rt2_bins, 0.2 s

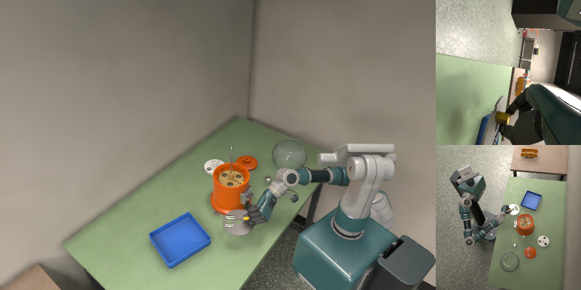R 395 26 960, 52 61 -60, -76 64 0, 1, tips 16 35 124, 16 58 125, 7 45 63, -10 43 56, -22 42 51. Base. Camera -162 555 1910, 64 -46 -61, -59 -81 -1

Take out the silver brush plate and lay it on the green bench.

0 125 129 99 128 128 137 255 128 128 128 128 128 128 128 128 128 128 128 128 128 128 128 128 128 128
